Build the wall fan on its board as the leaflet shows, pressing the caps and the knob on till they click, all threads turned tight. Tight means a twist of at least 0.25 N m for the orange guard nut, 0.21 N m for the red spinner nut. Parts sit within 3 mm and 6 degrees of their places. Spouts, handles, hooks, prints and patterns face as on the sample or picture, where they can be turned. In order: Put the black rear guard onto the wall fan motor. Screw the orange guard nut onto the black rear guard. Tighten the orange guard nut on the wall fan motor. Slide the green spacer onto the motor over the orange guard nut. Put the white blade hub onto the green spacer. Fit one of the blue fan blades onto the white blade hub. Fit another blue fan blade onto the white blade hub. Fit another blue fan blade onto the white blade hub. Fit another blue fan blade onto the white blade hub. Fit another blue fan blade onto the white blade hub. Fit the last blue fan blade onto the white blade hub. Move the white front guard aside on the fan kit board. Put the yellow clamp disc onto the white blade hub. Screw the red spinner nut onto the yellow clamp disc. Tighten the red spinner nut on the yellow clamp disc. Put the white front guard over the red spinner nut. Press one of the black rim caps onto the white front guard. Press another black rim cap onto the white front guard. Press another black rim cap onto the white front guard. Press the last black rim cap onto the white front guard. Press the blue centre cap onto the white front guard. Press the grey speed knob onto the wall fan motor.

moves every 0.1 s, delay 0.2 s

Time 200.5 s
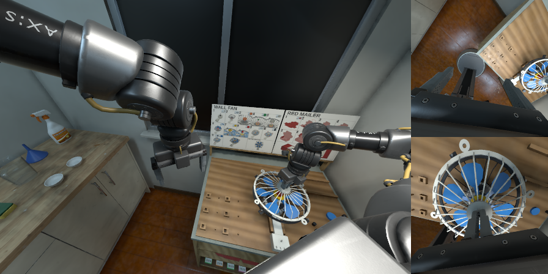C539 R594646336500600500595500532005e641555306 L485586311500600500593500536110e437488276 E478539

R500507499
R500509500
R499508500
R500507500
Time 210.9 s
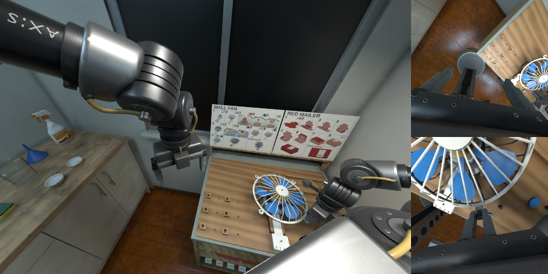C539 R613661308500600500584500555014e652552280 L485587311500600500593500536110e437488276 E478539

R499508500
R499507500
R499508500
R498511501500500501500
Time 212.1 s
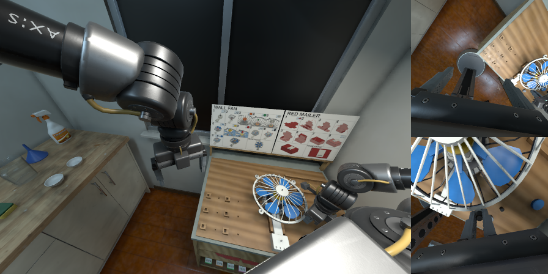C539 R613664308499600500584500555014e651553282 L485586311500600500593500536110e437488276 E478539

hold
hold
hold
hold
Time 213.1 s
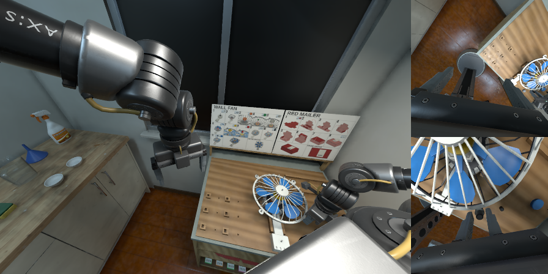C539 R613663308500600500584500555028e652553281 L485586311500600500593500536110e437488276 E478539

R500496501
R500487500
R506478499500497500500
R517472497500491500500
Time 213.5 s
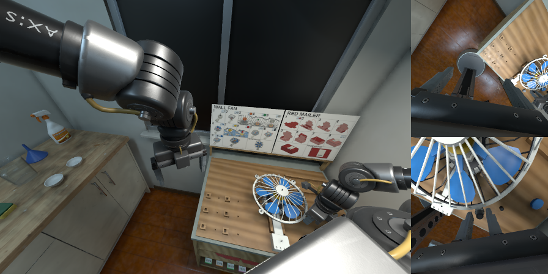C539 R613662308500600500584500555028e652552280 L485586311500600500593500536110e437487276 E478539

R532480496500483500500
R545498494500475500500e504491469
R547521495500471500500
R539539496500469500500
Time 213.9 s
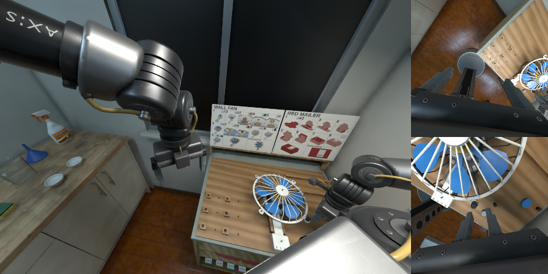C539 R621654307500600500574500567028e654547269 L485586311500600500593500536110e438488277 E478539

R526550498500469499500
R515553499500470499500
R508548500500475499500
R503537499501482500500
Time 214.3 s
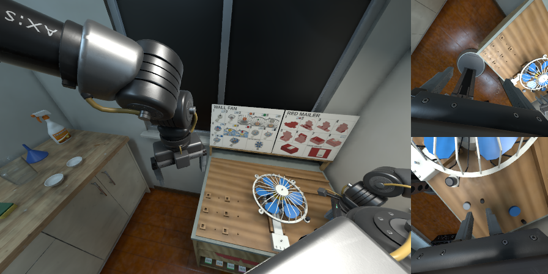C539 R635669305500600499541501591028e653551275 L485586311500600500593500536110e437487276 E478539

R501524499501489500500
hold
hold
hold
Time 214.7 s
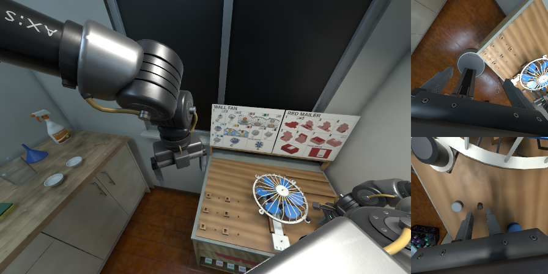C539 R636683305500600500520500598028e651556283 L485586311500600500593500536110e437487276 E478539

R499500500
R499501500
R499507501
R500514501
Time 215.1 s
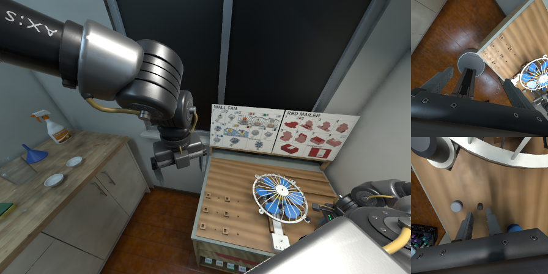C539 R636683305500600500520500598028e651556284 L485586311500600500593500536110e437487276 E478539

R499519501
R499520501
R499517501
R500513500
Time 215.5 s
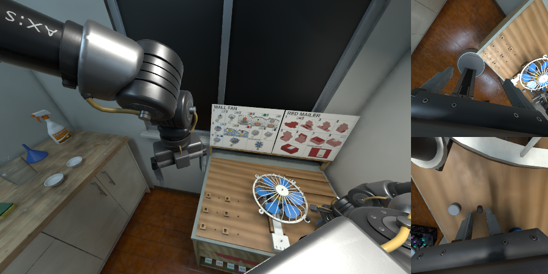C539 R636688306500600500520500598028e649560290 L485586311500600500593500536110e437487276 E478539

R500506499
R500502499
hold
hold
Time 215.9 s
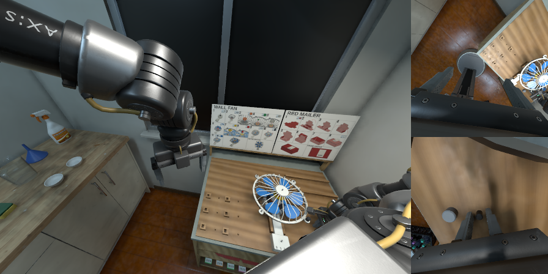C539 R636693306500600500520500598028e647562292 L485586311500600500593500536110e437487276 E478539

hold
R500500500500500500472
hold
hold
hold
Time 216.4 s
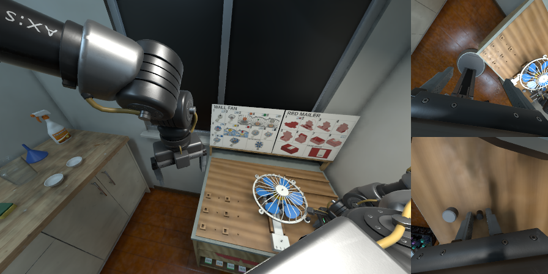C539 R636693306500600500520500598024e647562293 L485586311500600500593500536110e437487276 E478539

hold
hold
R500495502
R500487504
R502479515500496500500
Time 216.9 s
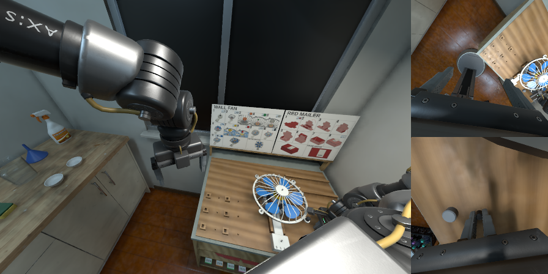C539 R636693306500600500520500598014e647562292 L485586311500600500593500536110e437487276 E478539

R503474530500490500500
R505473545500484500500
R506474553500480499500
R504473556500478499500
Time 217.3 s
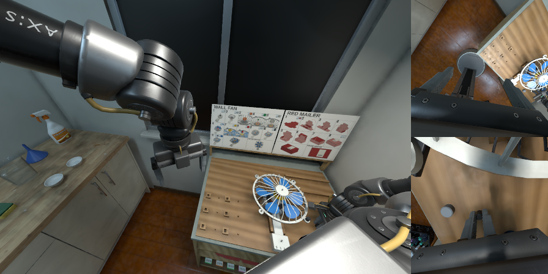C539 R637685314500600500512500599014e649559289 L485586311500600500593500536110e437488277 E478539

R498471555500477500500
R489468552500476500500
R481466547500476500500
R474464542500477499500
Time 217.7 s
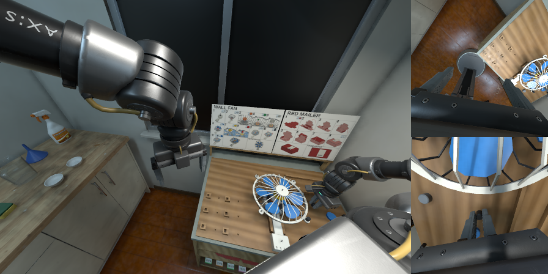C539 R638674334500600500482500598014e647559293 L485586311500600500593500536110e437487276 E478539

R469464537500479500500
R470468530500483500500
R474475521499487500500
R482484512500492500500
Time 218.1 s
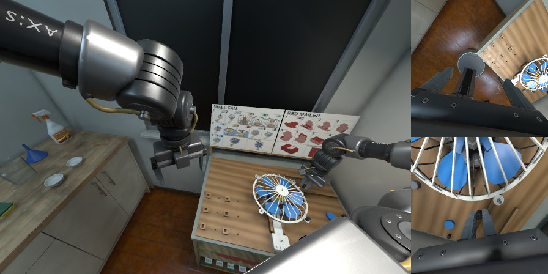C539 R628660350500600500454500589014e644559301 L485586311500600500593500536110e437487276 E478539

R491493505500496500500
hold
hold
hold
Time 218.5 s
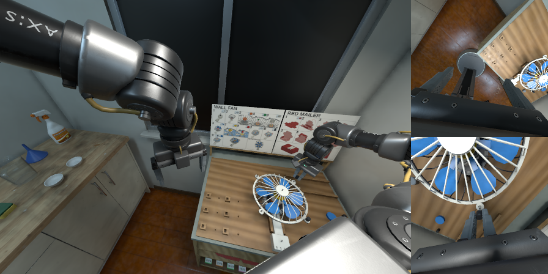C539 R622654355500600500445500583014e642559304 L485586311500600500593500536110e438487276 E478539

hold
hold
R499504500
R499508500
R500513500
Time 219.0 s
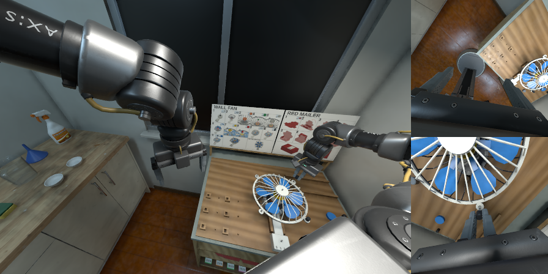C539 R622655355500600500445500584014e642560304 L485586311500600500593500536110e437487276 E478539

R500514501
R500514500
R499513500
R499511499
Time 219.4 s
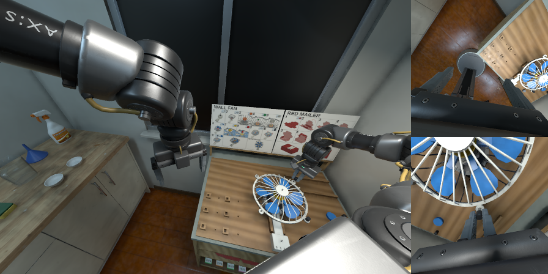C539 R622660355500600500445500584014e641561306 L485586311500600500593500536110e437487276 E478539

R499508500
R499506499
R498508499
R498511498
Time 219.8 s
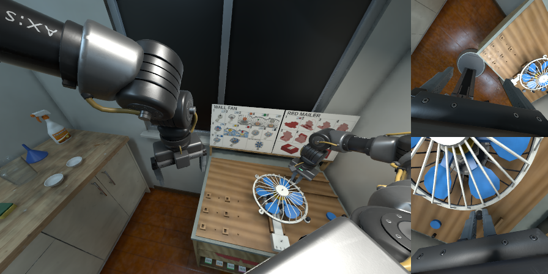C539 R622663355500600500445500584014e640562307 L485586311500600500593500536110e437488276 E478539

R497513498
hold
R497511497
R498506498
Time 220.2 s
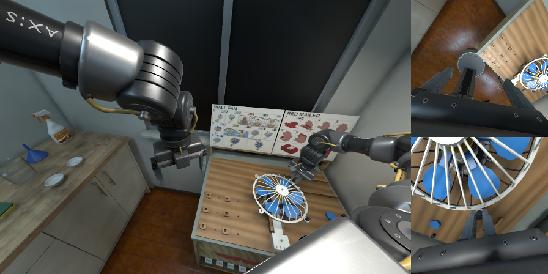C539 R623664356501600501446499584014e640562307 L485586311500600500593500536110e438488277 E478539

R500502499
R500500499
R500498500
hold
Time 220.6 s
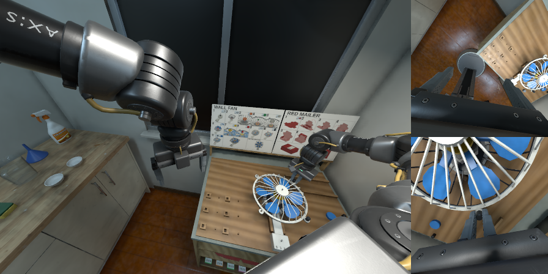C539 R622663355500600500445500584014e640562307 L485586311500600500593500536110e437488276 E478539

hold
R500498500500500500514
hold
hold
hold
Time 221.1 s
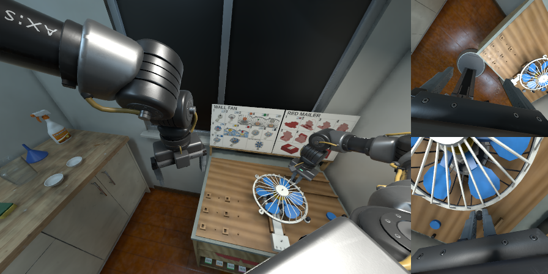C539 R622663355500600500445500584014e640562306 L485586311500600500593500536110e437487276 E478539

hold
hold
R500498500
R500491500
R500482499500499500500
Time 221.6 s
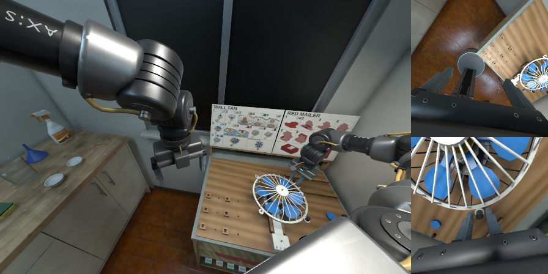C539 R622663355500600500445500584028e640562306 L485586311500600500593500536110e437487276 E478539

R506473495499493501500
R515470490498485502500
R530482482497474503500
R542499475496466504500
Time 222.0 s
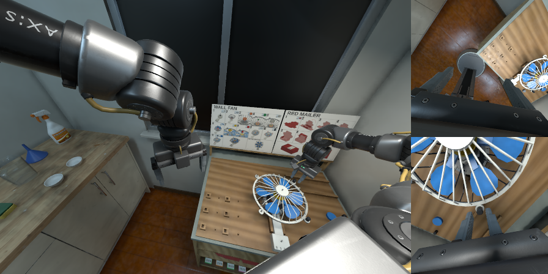C539 R624655354499600499440500580028e643559302 L485586311500600500593500536110e437487276 E478539

R548515471494461503500
R548523471494458503500
R546526473494456502500
R546528473493455501500
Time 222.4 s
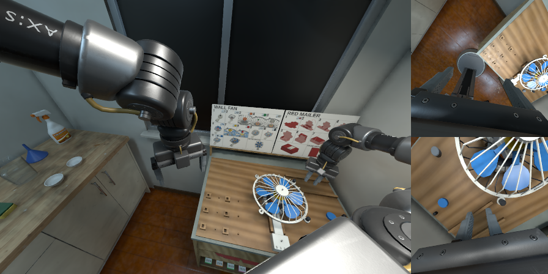C539 R639656345496600492411501546028e646558297 L485586311500600500593500536110e437488277 E478539

R545527474493456500500
R546528474493456499500
R547528474493457498500
R547528475494458497500
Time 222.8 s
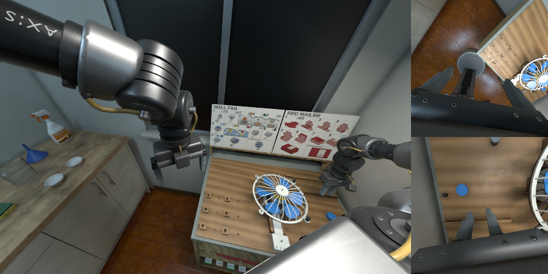C539 R657666334502598482401500489028e644562299 L485586311500600500593500536110e437487276 E478539

R545526476495462497500
R540523479496468497500
R531518484497476497500
R522512489498483498500
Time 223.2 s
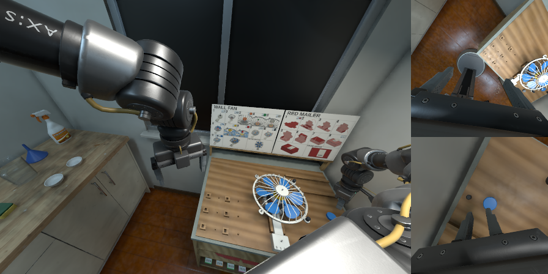C539 R675677325516597479420500440028e643566301 L485586311500600500593500536110e437487276 E478539

R511506494
R505502497500497499500
hold
hold
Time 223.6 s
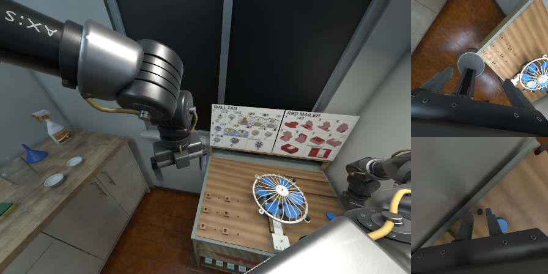C539 R683682321522596480434499425028e643568301 L485586311500600500593500536110e437487276 E478539

R499506501
R498514502
R498520502
R498521501
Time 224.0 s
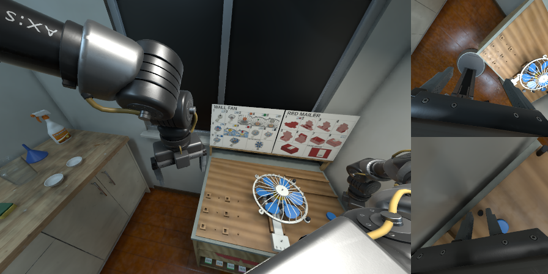C539 R683683321522596480434500425028e642570302 L485586311500600500593500536110e437487276 E478539

R499518501
R499513500
R500506499
R500502499
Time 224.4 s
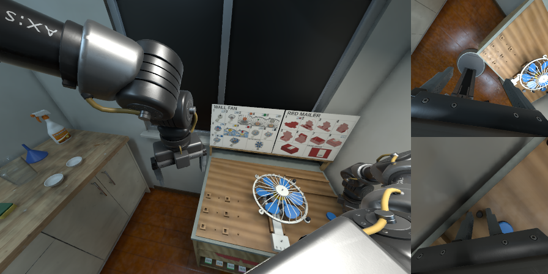C539 R682691321522595480434500425028e639577305 L485586311500600500593500536110e437487276 E478539

hold
hold
hold
R500499500500500501472
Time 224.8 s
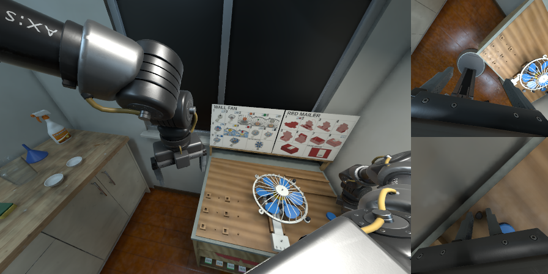C539 R682692321522595480434500425028e638577305 L485586311500600500593500536110e437487276 E478539

hold
hold
hold
hold
hold
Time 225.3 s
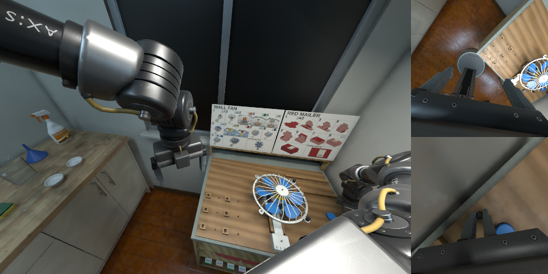C539 R682692321521596480434500425014e639577305 L485586311500600500593500536110e437487276 E478539

R499495500
R499486500
R494474497501504500500
R484463491500511500500
R472460485500517500500
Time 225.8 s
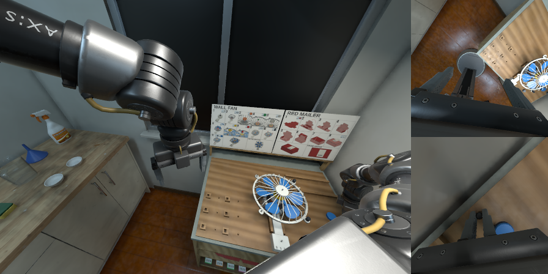C539 R682689321522596480434500425014e641572303 L485586311500600500593500536110e437487276 E478539

R460462480500520500500
R452469476500522500500
R448475474499524500500
R446480474499525501500
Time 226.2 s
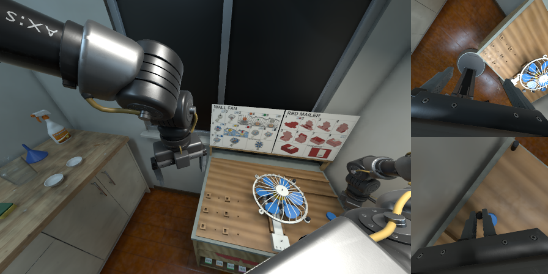C539 R670674315517596477419501442014e648559292 L485586311500600500593500536110e437488276 E478539

R444482473499526501500
R443484475500526501500
R441484479500527501500e504495487
R439484483499528501500e503499490
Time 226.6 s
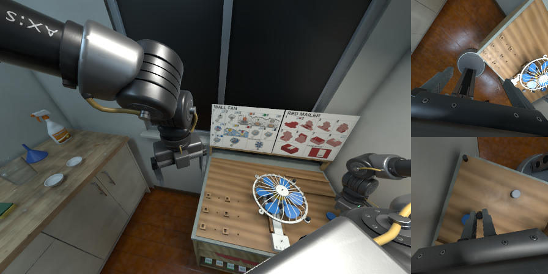C539 R650666306509596473404501471014e650553285 L485586311500600500593500536110e437487276 E478539

R438484488499528501500
R438484493499528500500
R438484500499527500500
R438485505499527501500
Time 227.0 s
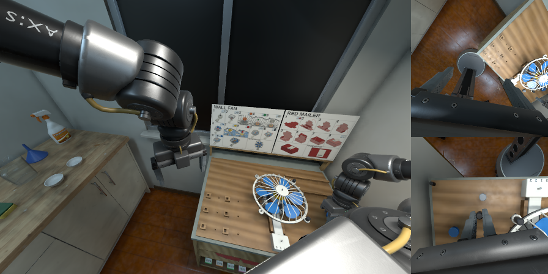C539 R627660300498596472400500507014e651552283 L485586311500600500593500536110e437487276 E478539

R439485510500527501500
R439484514500527501500
R441485518500526501500
R442486521499525501500
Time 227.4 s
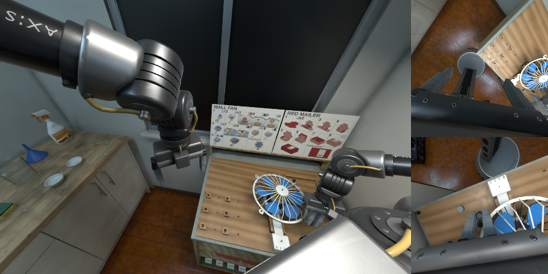C539 R603654303488596474409500542014e649555289 L485586311500600500593500536110e437487276 E478539

R442488522499524500500
R443493523500523500500
R445501522500521500500
R455508518500517501500
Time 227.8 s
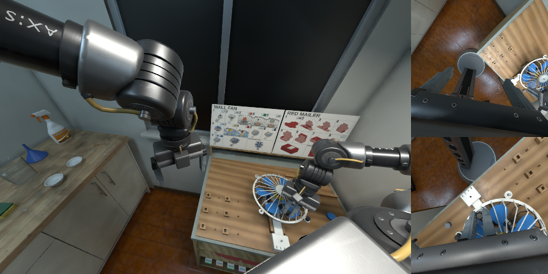C539 R581649311480596478427501569014e643560302 L485586311500600500593500536110e437487276 E478539

R471515511500513500500e483509524
R486514505501508500500e492505511
R496508501
R500503499
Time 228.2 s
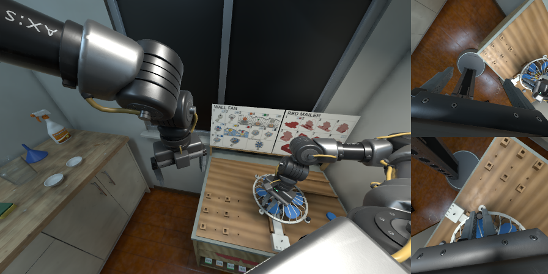C539 R566652317476596483443501582013e636565312 L485586311500600500593500536110e438487276 E478539

hold
hold
R500503500
R501508499500500501500
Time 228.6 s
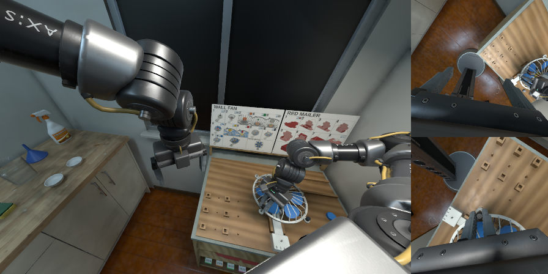C539 R565654318476596484445500583013e636565313 L485586311500600500593500536110e437487276 E478539

R501512499
R501514499
R500514499
R500513499
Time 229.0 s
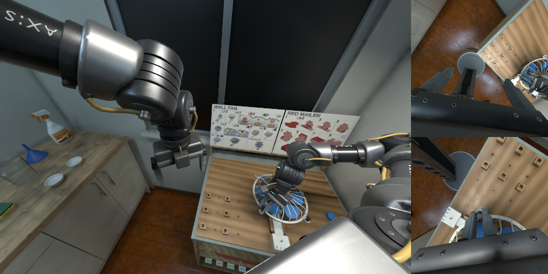C539 R565657317475596484445499583013e636566312 L485586311500600500593500536110e437487276 E478539

R500511500
R500509500
R500507500
R501508499
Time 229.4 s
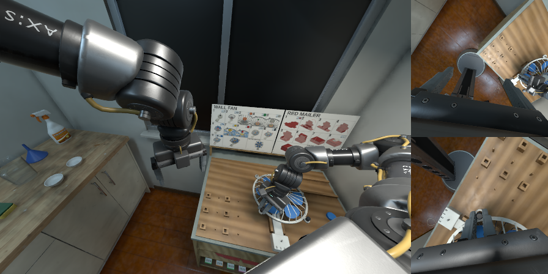C539 R565662317475595484445499583013e635568313 L485586311500600500593500536110e437487276 E478539

R502510499
R504512499
hold
hold
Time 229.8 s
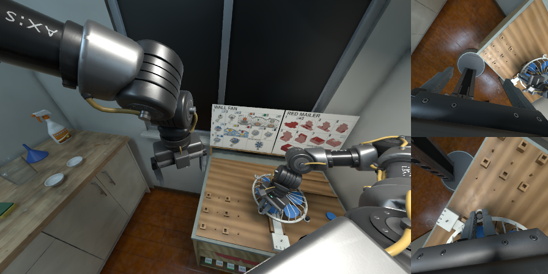C539 R565663318474595485445498583013e636569313 L485586311500600500593500536110e438488277 E478539

R504505500
R503501500
R502499500
R500498500
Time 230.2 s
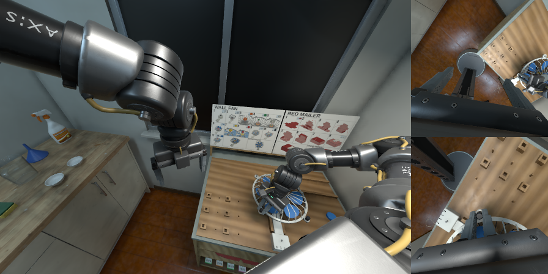C539 R566662318474595484445499583014e636568313 L485586311500600500593500536110e438488277 E478539

hold
hold
hold
hold
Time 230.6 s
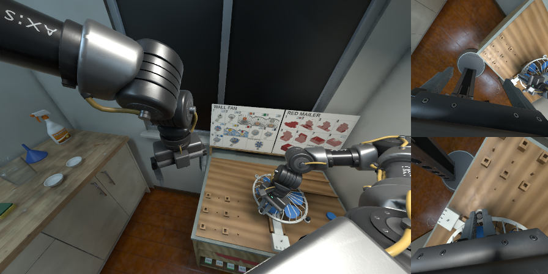C539 R566662317475596484445500583014e635568313 L485586311500600500593500536110e438487276 E478539

R499498500500500500514
hold
hold
hold
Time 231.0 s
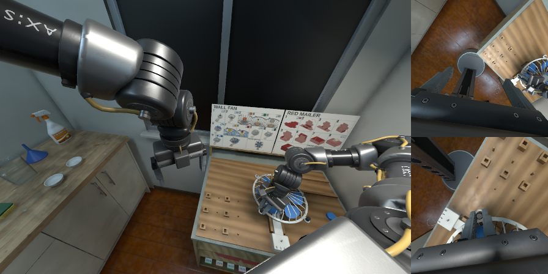C539 R565662317475595484445500583014e635568313 L485586311500600500593500536110e437487276 E478539

R500499499
R501492499
R502482499
R508471496500495501500
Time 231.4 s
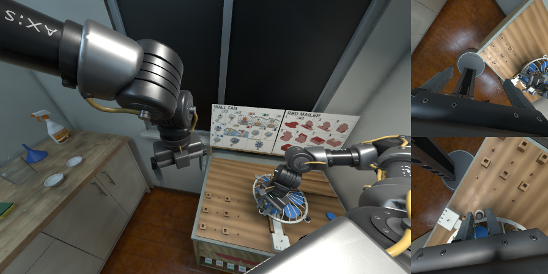C539 R565661317475596484445499583028e635568313 L485586311500600500593500536110e438487276 E478539

R518466492500490501500
R534474484499484500500
R546487478499480500500
R554501474498477500500
